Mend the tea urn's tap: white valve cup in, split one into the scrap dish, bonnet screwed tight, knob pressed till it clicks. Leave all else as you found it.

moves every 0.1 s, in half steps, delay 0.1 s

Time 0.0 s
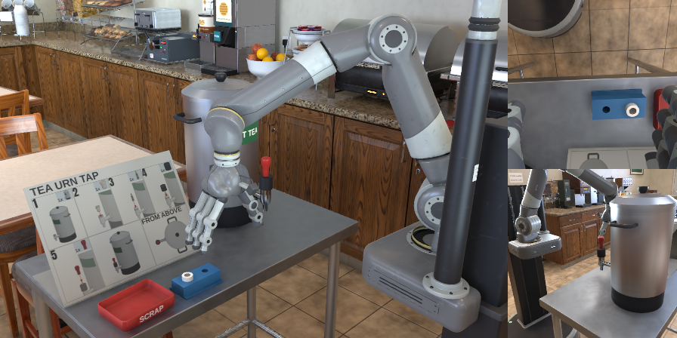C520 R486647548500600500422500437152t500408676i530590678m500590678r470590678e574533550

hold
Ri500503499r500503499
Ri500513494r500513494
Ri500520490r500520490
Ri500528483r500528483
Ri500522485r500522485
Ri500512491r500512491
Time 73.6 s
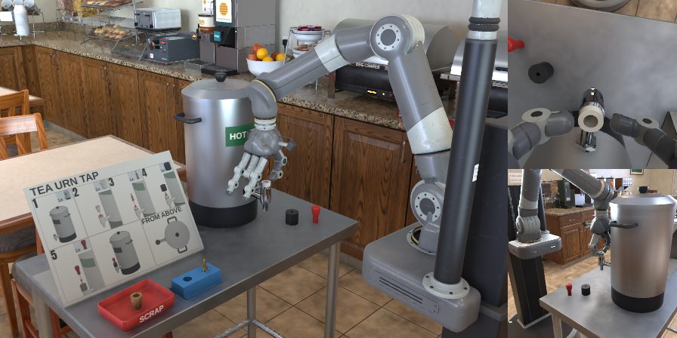C520 R510644620501600502435503424032t500472658i530623659m500527660r470621660e584534569

R487450472498488500500t500503500m500495500
R474456450498482500500m500495500
R460478428498478500500t500502500
R451502411496474501500t500503500
R449522409496472501500t500501499i500501499m500497498r500505496
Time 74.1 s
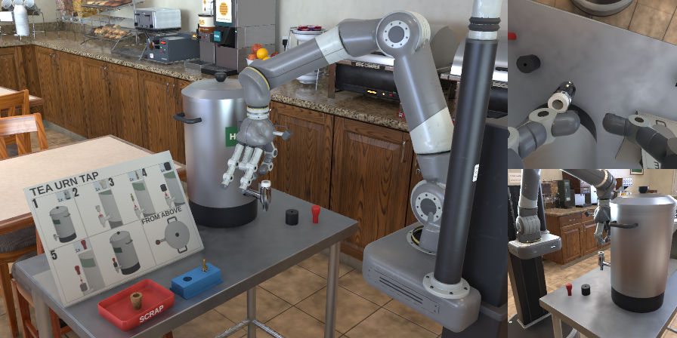C520 R502636604500600501450501413022t500475658i530623659m500521660r470619662e585532563

R449534411496472501500t500502500i500502498m500500499r500506495
R449540413496472501500t500501499i500501499m500498499r500505496
R449542413496472503500t500501500i500503497m500501501r500503497
R450546415496472503500
R450548417496472503500r500502498
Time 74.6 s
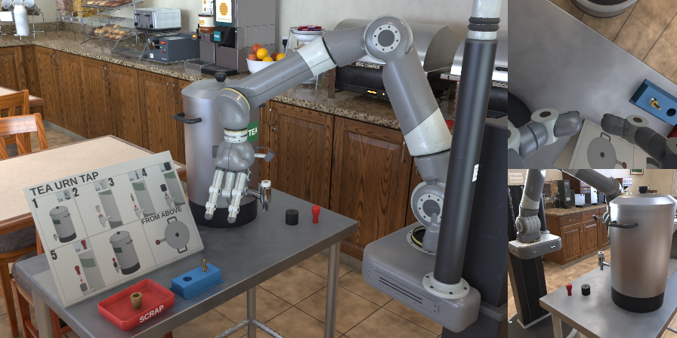C520 R488647580500600498475498403020t500477658i530622659m500520660r470622660e575536564

R448552419496472503500r500504496
R449554421496474501500
R451554423496474501500
R454552429496474503500
R465544445496480503500
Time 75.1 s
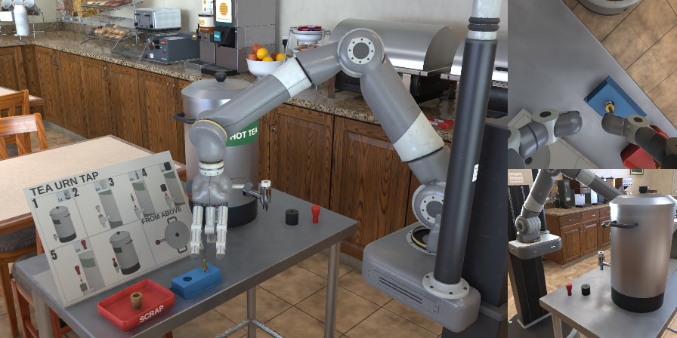C520 R474662558501600495501495400020t500477658i530622659m500520660r470622659e559545566

R478532463498486502500
R489516482498492502500
R497504494
hold
R500500502500500500500
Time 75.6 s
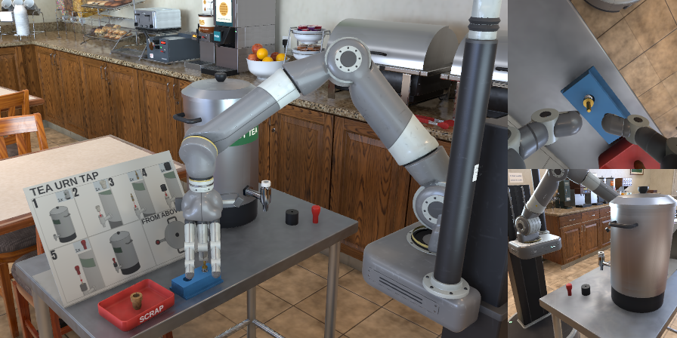C520 R471666553501600494507494400020t500477658i530622659m500520660r470622659e555548566

hold
hold
R500518502
R500536502t500504500i500503498m500496500r500503497
R500540500t500505500m500495500
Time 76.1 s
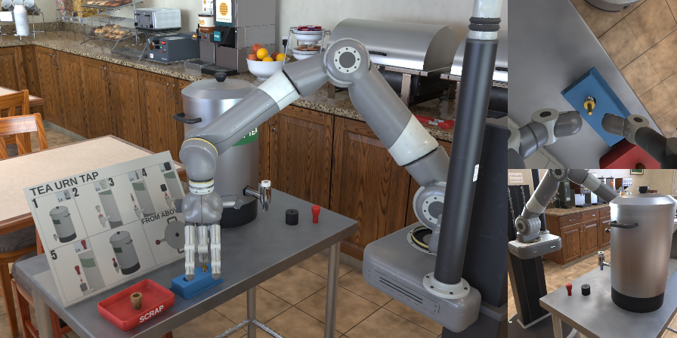C520 R470670554501600494507494400019t500477658i530623659m500520660r470622660e553550566

R500528500500500502500t500505500m500495500
R500514502t500504500m500495500
Rt500503500m500495500
Rt500503500m500495500
R502500500t500504500m500495500
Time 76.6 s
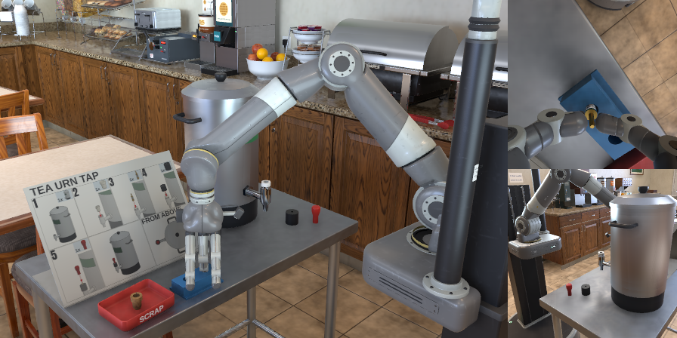C520 R470674554500600494507494400006t500483658i530625657m500512660r470621660e552551567

Rt500504500m500495500
Rt500500499m500499499
Rt500501498i500497502m500496497r500502498
R500500500t500503497i500493506m500493495r500498502
R500496500i500492506r500494505
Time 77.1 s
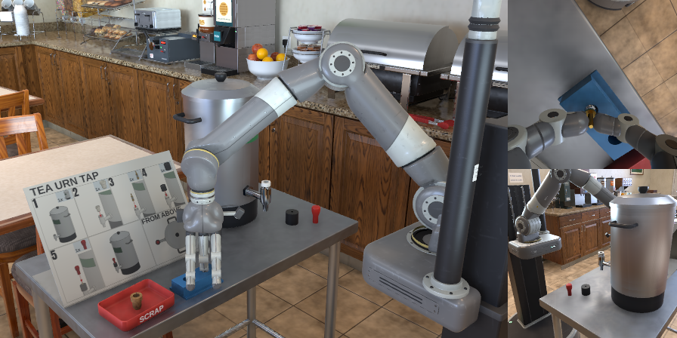C520 R470674554500600494507494400002t500484657i530622659m500510659r470620661e552551567

R500480500t500504498i500492506m500493497r500492506
R500462500i500492506r500492506
R502456502t500504498i500492505r500494505
R505458507500504500500i500492505r500494504
R514456524500510498500i500492505r500496502
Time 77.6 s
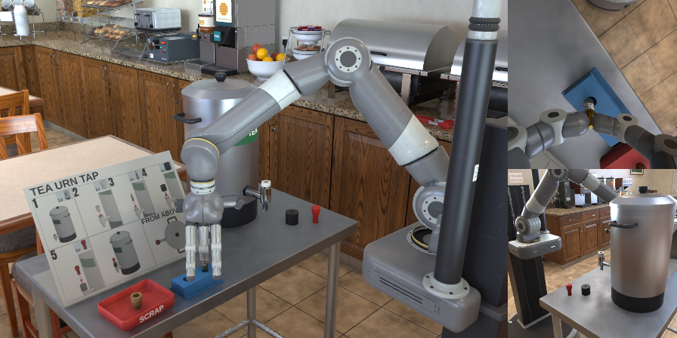C520 R471666554500600494506494400001t500485657i530609668m500509660r470610669e556547566

R525452542500514498500i500493504r500498501
R534444557500518500500i500493504
R539440565500522500500i500493504
R544438568500524500500
R544440570500524498500i500494503
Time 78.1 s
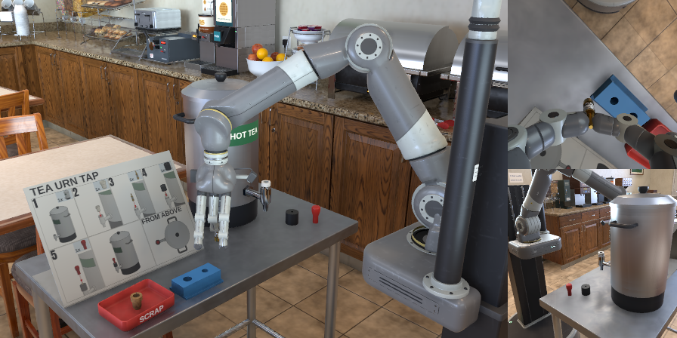C520 R479652568499600494490494401001t500485657i530600673m500509660r470603673e567540566

R544442570500524498500
R544444572500526498500
R546446571500526498500
R544446572500524500500
R544448572500526500500
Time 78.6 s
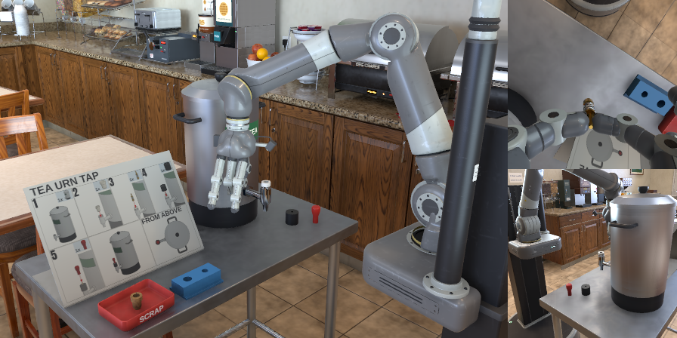C520 R492635589497600494465494407001t500485657i530595676m500509660r470603673e583533563

R548450573500526498500
R549454575500524498500
R549460577500524498500
R549474575500524498500
R543490574502522500500
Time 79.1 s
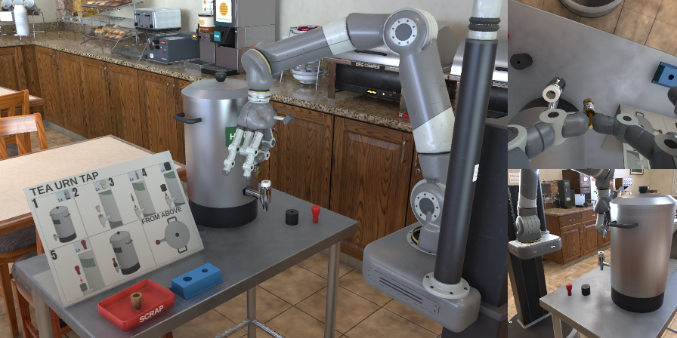C520 R506623610496600495444493418001t500485657i530595676m500509660r470603673e590531562

R530514560502518500500
R517532542500514498500
R506536523500508498500
R501530508
R500516498
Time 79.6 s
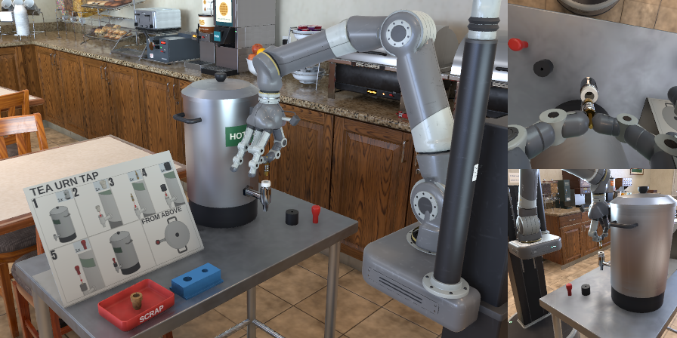C520 R510630620496600495435494424001t500485657i530595676m500509660r470603673e589532567

hold
R500500500
hold
hold
R500504498498502502500
R500510498496502503500
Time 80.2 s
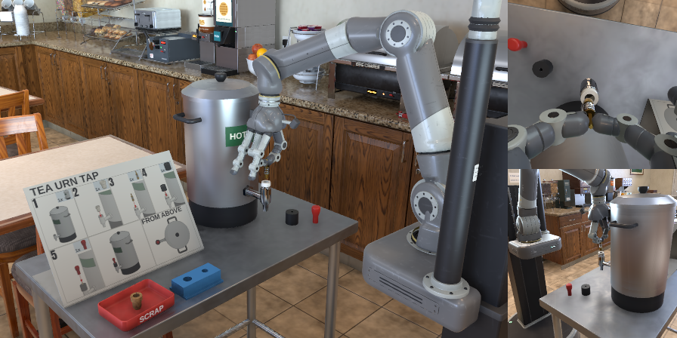C520 R510631620495600495435493424001t500485657i530595676m500509660r470603673e589532567

R500510500
R498510500
R500510500
R500510500
R500510500498500500500
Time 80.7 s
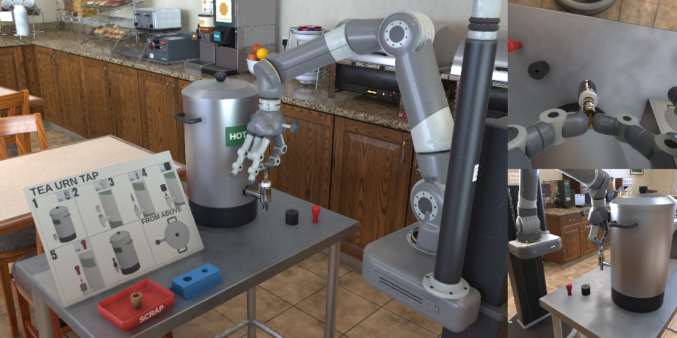C520 R510634620495600494435492425001t500485657i530595676m500509660r470603673e588533568

R500510500
R500510500
R500510500
R500510500
R500510500
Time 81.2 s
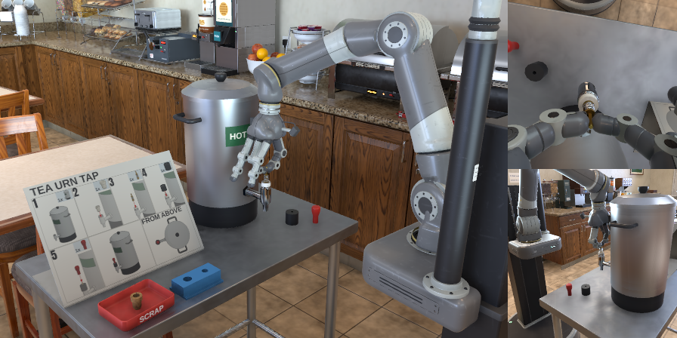C520 R510637620495600493435491425001t500485657i530595676m500509660r470603673e588533569

R502510500
R502510500t500503499m500495497r500504498
R500508500t500501500m500498499r500501499
Rt500499500m500501500r500500499
R500502500t500498500m500502500r500499501
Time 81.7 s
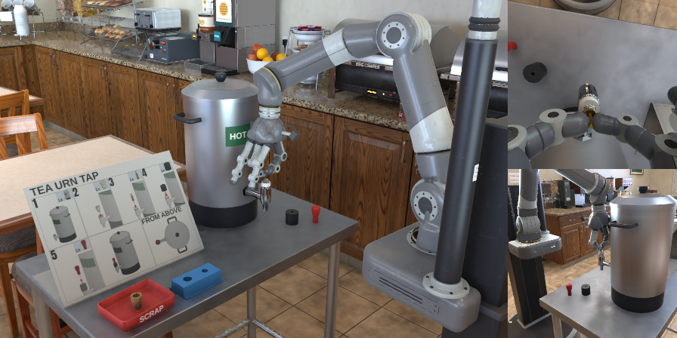C520 R510639620495600493435491425003t500484658i530595676m500510660r470603673e587534570

Rt500496500m500503500r500496503
Rt500495500m500504500r500498502
Rt500493500i500514493m500510500r500510493
Rt500496500i500517491m500508500r500515489
Ri500517490r500512492
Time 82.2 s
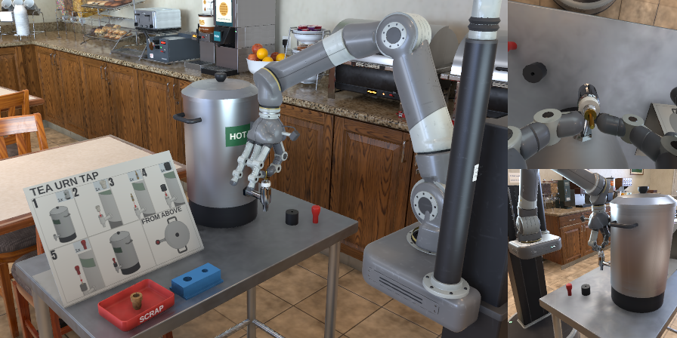C520 R510639620495600493435491425018t500478658i530606671m500518660r470607671e587534570

Ri500516489r500516487
R500496500i500513490
R500476500r500509493
R502456500500498500500t500497500i500504497m500504500r500508494
R517450503502490500500t500488501i500505496m500512500r500507494
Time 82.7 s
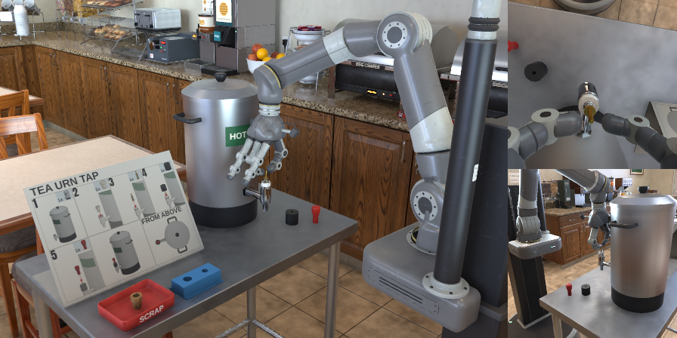C520 R510634620495600493435491424021t500477658i530621660m500521660r470620662e589533568

R532456511502482500500t500484504i500504496m500516504
R550478520502474498500i500501499
R559502529502468498500i500501499r500501499
R556524531504464497500
R546538533504464497500
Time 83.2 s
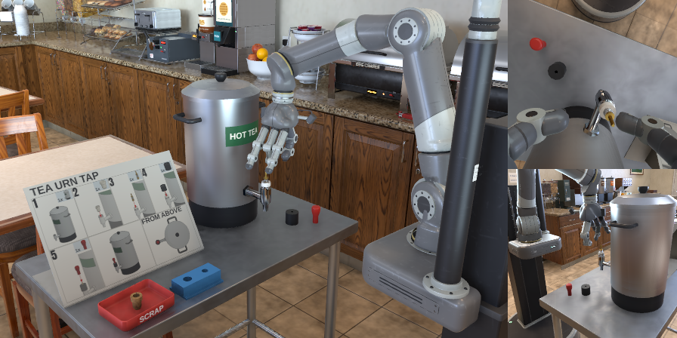C520 R523631626497600495457494410052t500461661i530623659m500536664r470624657e594531566

R533548531504464497500
R526556532504464497500
R519558531504464499500
R515562530504464499500
R513572528504464501500
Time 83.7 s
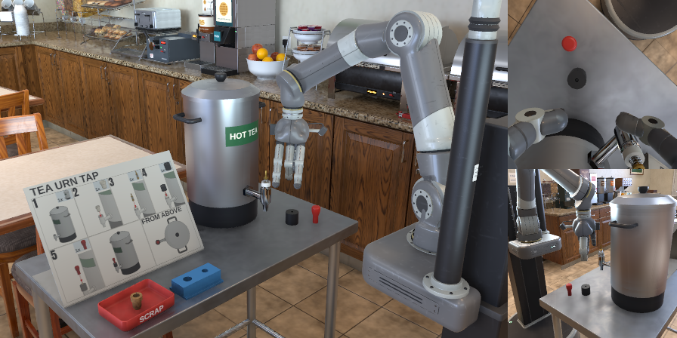C520 R530646634500600497491497400053t500461661i530624658m500537664r470624657e593534574

R508580527504464501500
R506586521504470501500
R502586514504478501500
R501566506504488501500
R500542502502496500500
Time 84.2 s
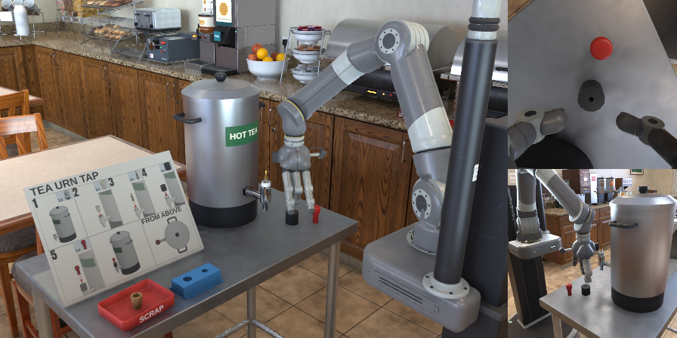C520 R532668639500600500516500401053t500461661i530624658m500537664r470624657e590540585

R500518500
hold
hold
hold
R500516500
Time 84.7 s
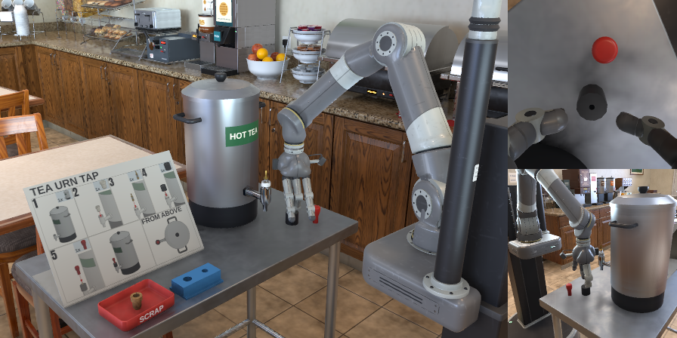C520 R532670639500600500516500401053t500461661i530624658m500537664r470624657e589541586

R500532500
R498540500
R500540500t500506496i500501499m500496496
R500532500
R500522500500500502500t500505497m500496497
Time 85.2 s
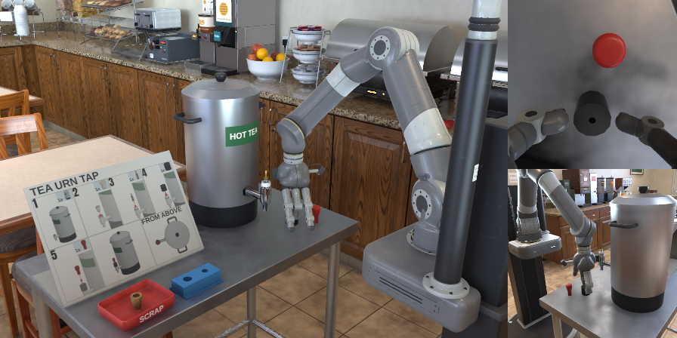C520 R531680640500600500516500401045t500465659i530623659m500534661r470624657e587545591

R500512500m500497499
Rm500495500
Rm500495500
Rt500505500m500495500
Rt500503500m500499500
